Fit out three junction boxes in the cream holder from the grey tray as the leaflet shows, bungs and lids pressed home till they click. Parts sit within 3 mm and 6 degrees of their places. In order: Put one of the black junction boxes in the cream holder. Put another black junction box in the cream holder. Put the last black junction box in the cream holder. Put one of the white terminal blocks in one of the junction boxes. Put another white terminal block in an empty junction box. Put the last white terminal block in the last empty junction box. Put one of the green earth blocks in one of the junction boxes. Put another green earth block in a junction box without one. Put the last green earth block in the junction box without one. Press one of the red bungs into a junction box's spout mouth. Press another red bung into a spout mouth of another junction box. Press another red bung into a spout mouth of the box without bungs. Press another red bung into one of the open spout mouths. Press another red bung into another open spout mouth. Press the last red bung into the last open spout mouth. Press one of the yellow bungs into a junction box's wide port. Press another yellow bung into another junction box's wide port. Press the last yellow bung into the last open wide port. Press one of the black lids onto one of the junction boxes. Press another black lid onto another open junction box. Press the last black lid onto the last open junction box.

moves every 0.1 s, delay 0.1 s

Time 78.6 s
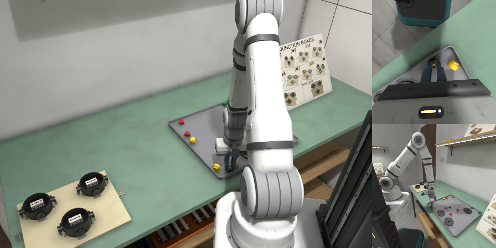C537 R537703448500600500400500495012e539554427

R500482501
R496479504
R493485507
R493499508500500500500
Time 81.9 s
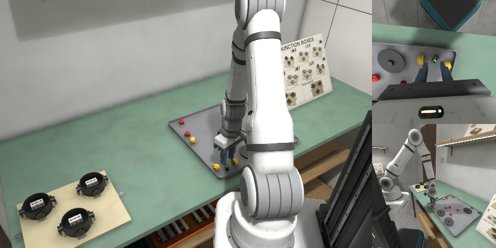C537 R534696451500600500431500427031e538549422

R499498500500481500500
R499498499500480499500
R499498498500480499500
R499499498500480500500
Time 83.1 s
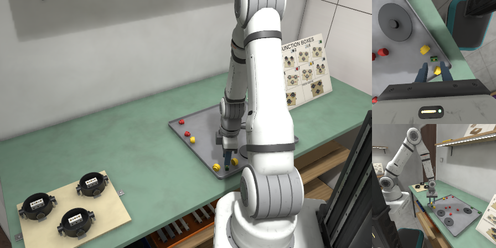C537 R534694449500600500505500400031e537548420

hold
hold
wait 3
R500510500
R500519500500499500500
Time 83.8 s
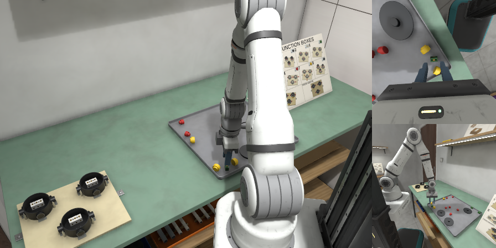C537 R534695449500600500505500400031e537549421

R500523500
R500519500
R500511499
hold
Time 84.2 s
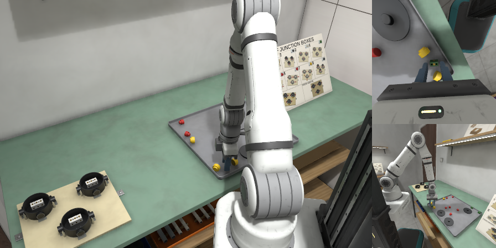C537 R534703449500600500506500400031e536554427

R500500500
R500500500500500500469
hold
hold
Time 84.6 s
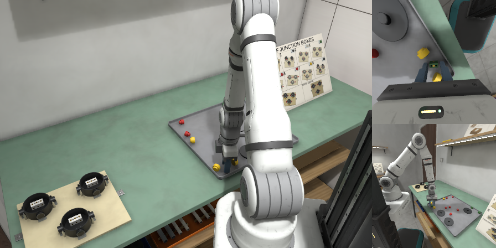C537 R534703449500600500506500400024e536554427

hold
hold
hold
R500488500
R499475499500501500500
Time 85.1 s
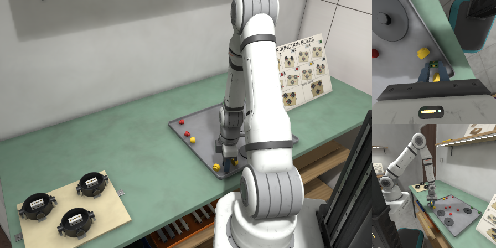C537 R534703449500600500506500400021e537553426

R492464498500504500500
R482461496500508500500
R465468493500512500500
R451479488500514500500
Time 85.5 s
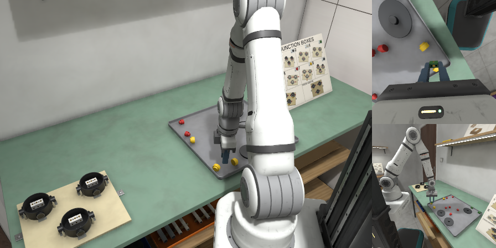C537 R529689448500600501498501400021e533543413

R443490486499514500500
R440496487499514501500
R440499487500515501500
R440501486500515501500
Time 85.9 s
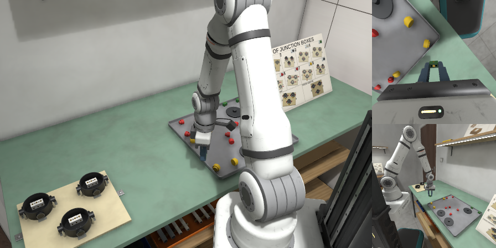C537 R506685443501600500478500402021e520542407

R440501486500515501500
R440501486499515501500
R439500487500515501500
R439501487500514501500
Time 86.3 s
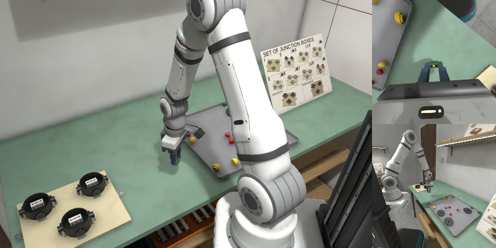C537 R483685437501600500458500409021e507544403

R439500487500514501500
R440501486499515501500
R440500486500515501500
R440501486500515501500
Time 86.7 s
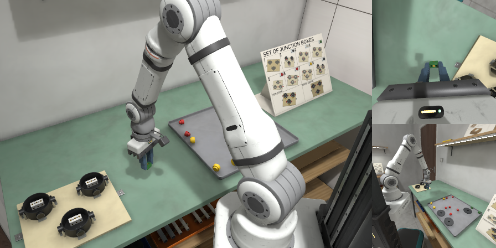C537 R458685431501600500441501420021e495549398

R440501487500514501500
R441501487499514501500
R443504487499514501500
R447508488500514501500
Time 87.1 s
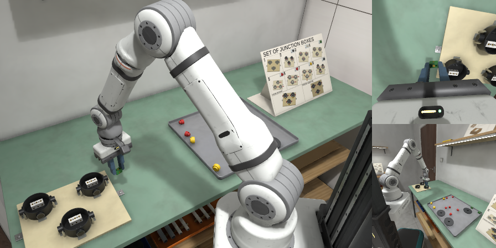C537 R434685426500600500426500433021e483556395

R458516491500512500500
R472520494500509500500
R486515497500505501500
R496506499
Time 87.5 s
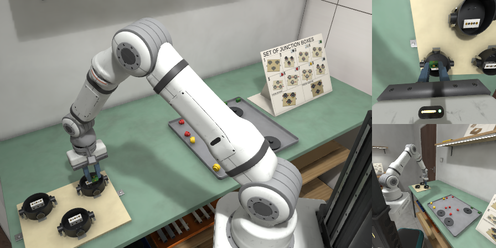C537 R419692422501600500416501445021e474564394

hold
hold
hold
hold
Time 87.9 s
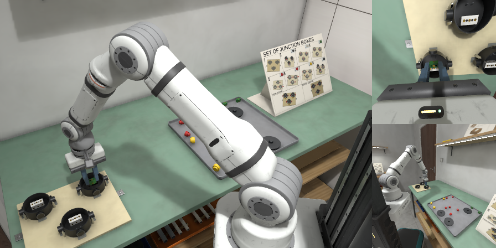C537 R419692422500600500416500446021e474564394

hold
R500507499
R501514499
R501518499
R500516500
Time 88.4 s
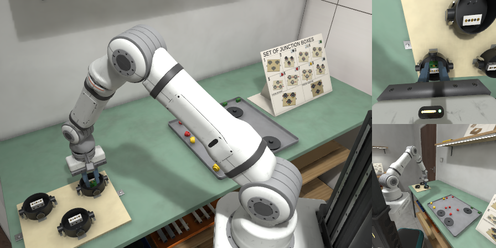C537 R419697422500600500416500446021e472566395

R500513500
R500511500
R500506500
hold
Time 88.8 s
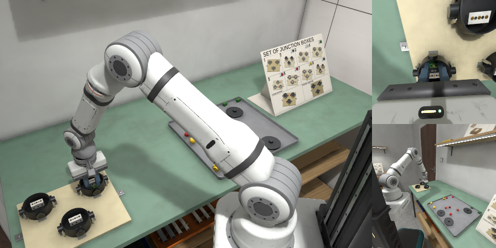C537 R419701422500600500416500446021e470569396

hold
R500500500
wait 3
R500500500500500500510
R500500500500500500505
hold
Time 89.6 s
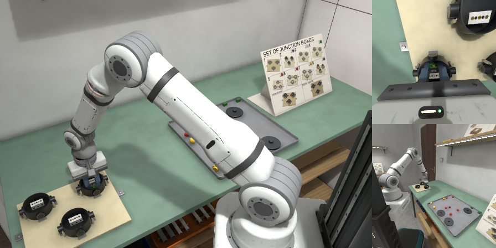C537 R419701422500600500416500446030e470569396

hold
hold
hold
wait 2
R501489500
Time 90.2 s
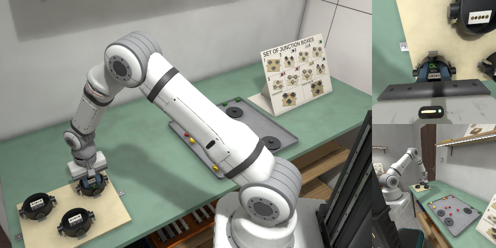C537 R419701422500600500416500446026e470569396

R502478501
R506467506
R513466513500499500509
R524472525501499500500
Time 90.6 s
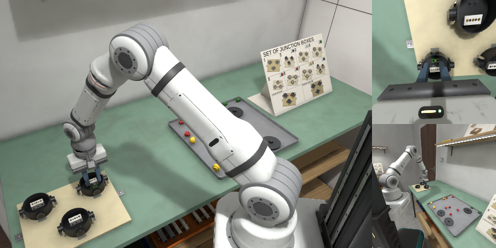C537 R421690424500600500416500445026e476562395

R534482534501498500500
R539491540501498501500
R540496542
R540499542501499500500
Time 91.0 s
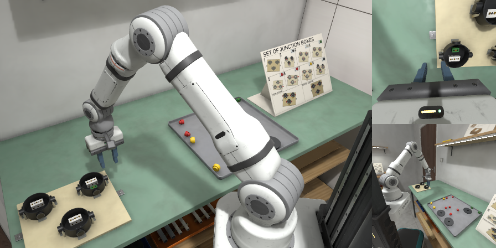C537 R436685439498600501418499443035e486557402

R540500542502499500500
R541500542502498500500
R541500542
R541499542501498500500
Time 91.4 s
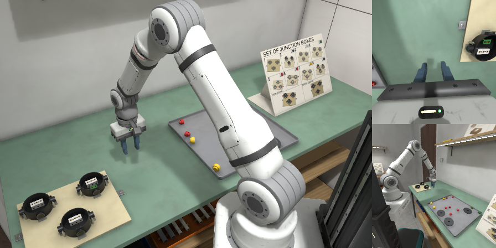C537 R452685456498600503419500442035e495556411

R540500542
R540500542502499501500
R540500542502499501500
R541500541
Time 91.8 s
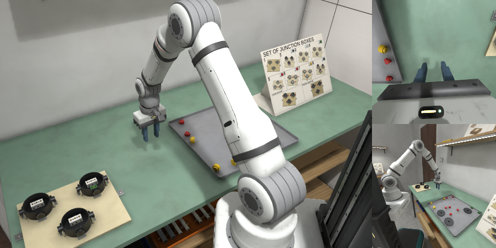C537 R468685474496600504420500440035e504557419

R541500541501498500500
R540500542501498500500
R540499542501498500500
R541500541502499501500
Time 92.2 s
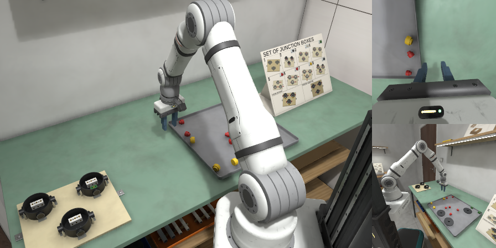C537 R484685491496600505422500438035e513561428

R541500541502499501500
R541500541501499500500
R540500542501498500500
R540500542
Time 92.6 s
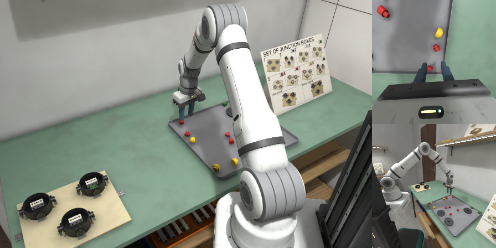C537 R500685508494600506423500436035e523566436

R540499542502499501500
R540499541502498501500
R540500541
R541500542501499500500
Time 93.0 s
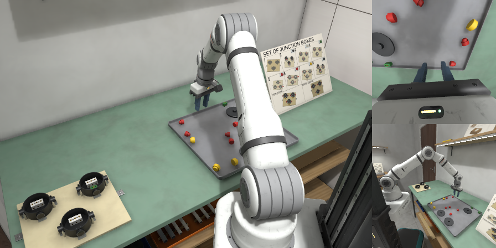C537 R516685525493599508424500435035e532575444

R541500542501499500500
R540501541502498500500
R539502540502498501500
R538507539
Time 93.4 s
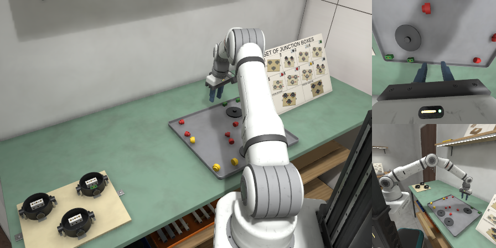C537 R532685542492599509426500433035e541589452

R535512536501499501500
R526521526
R515524516501499500500
R506517507
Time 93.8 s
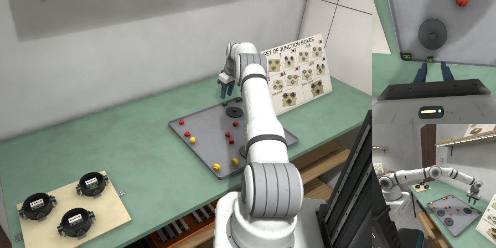C537 R543693553490599509427499432035e547611458

R502506503
R500500501
hold
hold
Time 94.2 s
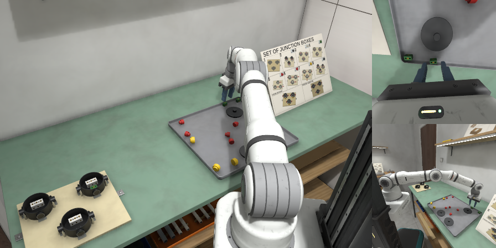C537 R544694554491599510427500432035e547613458

hold
hold
R500499500500500500493
hold
hold
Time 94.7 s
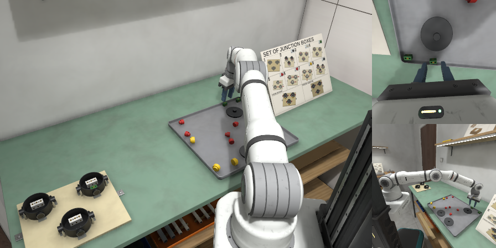C537 R544694554491599510427500432028e547613458

R500500500
R500504500
R501510501
R501515501500501500500
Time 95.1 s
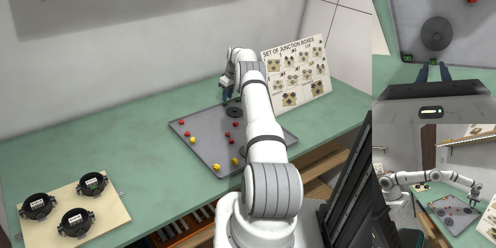C537 R544696554491599510427500432028e547615458

R501517501
R500516501
R500513501
R500509500
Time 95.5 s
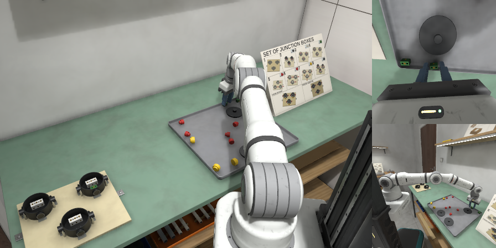C537 R544702554491599510426500432028e547620459

hold
hold
hold
R500500500500500500472
hold
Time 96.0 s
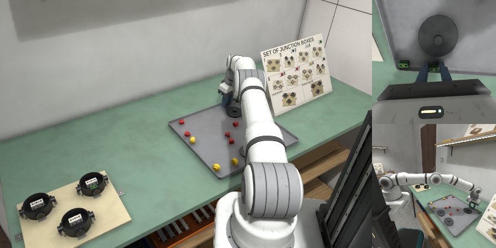C537 R544703554491599510426500432028e547621459

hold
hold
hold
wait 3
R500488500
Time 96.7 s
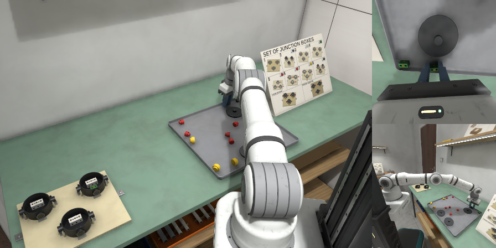C537 R544703554491599510426500432021e547621459

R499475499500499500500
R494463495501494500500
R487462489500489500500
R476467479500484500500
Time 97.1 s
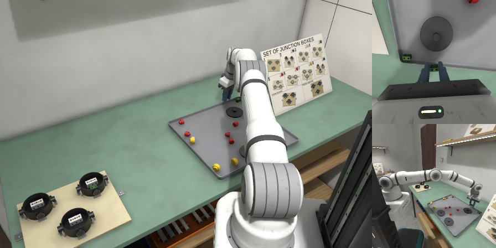C537 R542691552490599510432501427021e546607457

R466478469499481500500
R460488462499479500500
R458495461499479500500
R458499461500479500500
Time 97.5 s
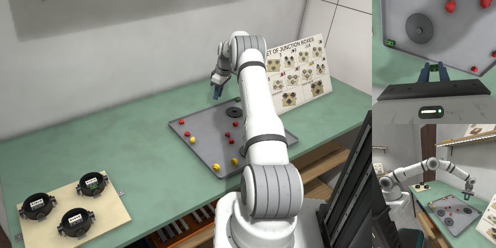C537 R527685538488599507455500411021e539587451

R458500461500479500500
R458499461499480500500
R458499462499480500500
R458500462499479500500
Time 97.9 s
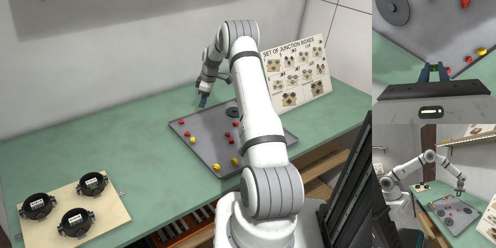C537 R510685522487599503482500402021e530576444

R459500461500479500500
R459500461500480501500
R458499461499480501500
R458500462499480500500
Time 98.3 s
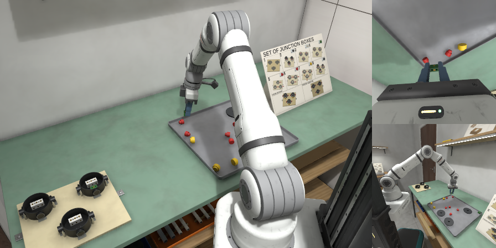C537 R493685506486599499511501401021e522569437

R458500462500479500500
R459500461500479500500
R459499461499479500500
R459500461499480500500
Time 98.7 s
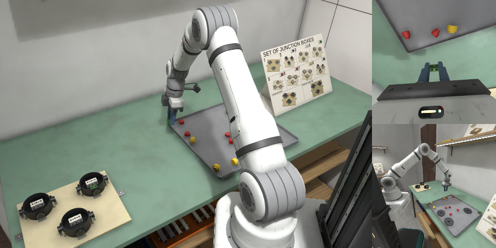C537 R477685490487599495539500408021e512564431

R459500461500480500500
R459500461500480500500
R459499462500479501500
R459500462499479501500
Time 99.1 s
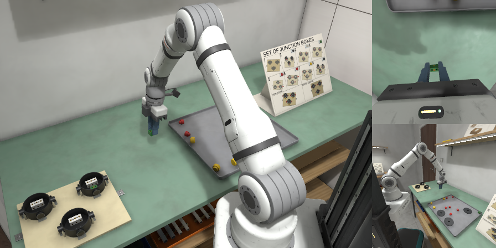C537 R460685474489599492564500423021e503562423

R459500461499480500500
R459500461500480500500
R459500461500480500500
R459500462500479500500
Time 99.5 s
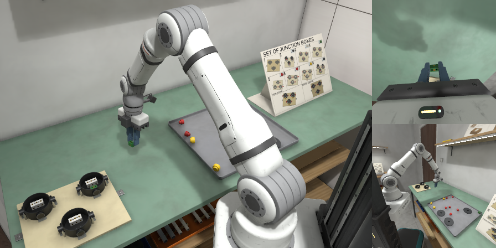C537 R444685459492599489583500444021e493562416

R459499462500479500500
R459500461499480500500
R459499461499480501500
R460500462500480501500
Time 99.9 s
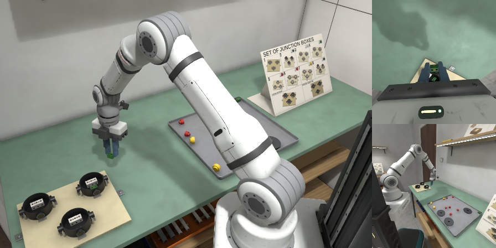C537 R427685443496599487596500471021e483564408

R460499462500480501500
R460500462500480500500
R459500462500479500500
R459500462500479500500
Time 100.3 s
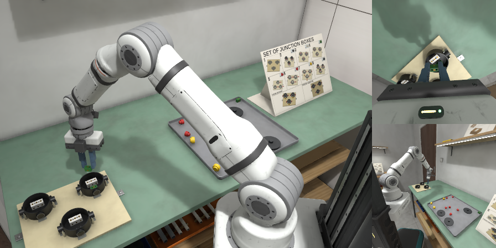C537 R411685427500599486600500499021e473568400

R459500462499480500500
R460499462499480500500
R460500462500480501500
R460503462500480501500
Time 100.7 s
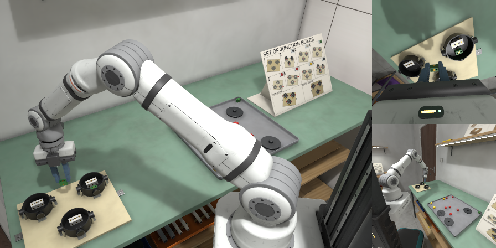C537 R395685412504599487596500528021e464575391

R462507464500480500500
R469515472500482500500
R479520481500486500500
R490515490499492501500
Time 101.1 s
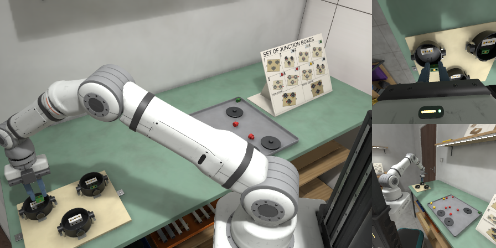C537 R382690400508599488586499551021e455586385

hold
hold
hold
hold
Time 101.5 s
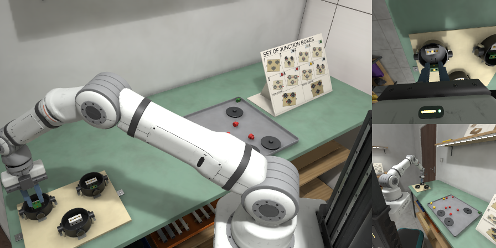C537 R381692399507599488585500553021e455587384

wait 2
R499505501
R497510502501499500500
R498514502
R499515501
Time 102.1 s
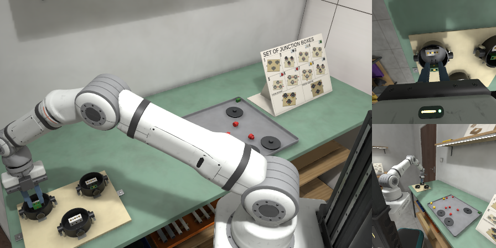C537 R381694399507599488584500554021e454590385

R500513500
R500510500
R500508500
R501507500
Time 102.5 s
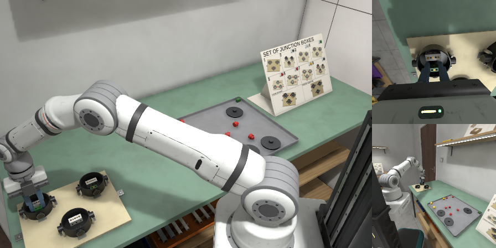C537 R381699399507599489584500554021e452593385

R500505500
hold
hold
R500501500500500500510
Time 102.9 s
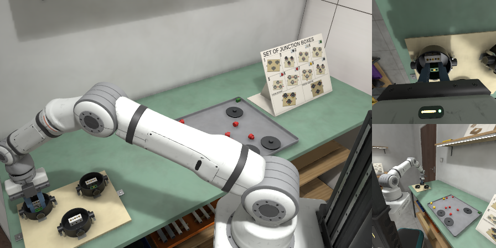C537 R381701399507599488584500554021e452594385

R500501500500500500505
hold
hold
hold
hold
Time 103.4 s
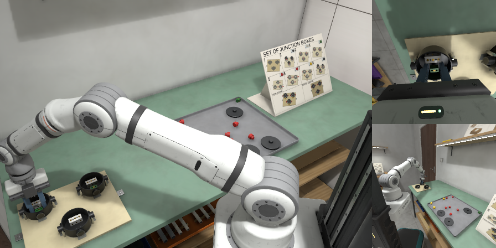C537 R381701399508599488584500554026e452594385

hold
hold
R500487500
R501475501500501500500
R506466505499507500500
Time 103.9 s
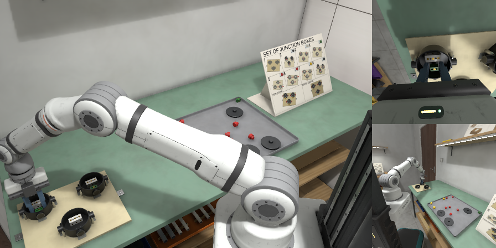C537 R380696400507599488584500554026e453591385

R514467510499514499500
R521474518499518499500
R527483523499519500500
R531492526498520500500
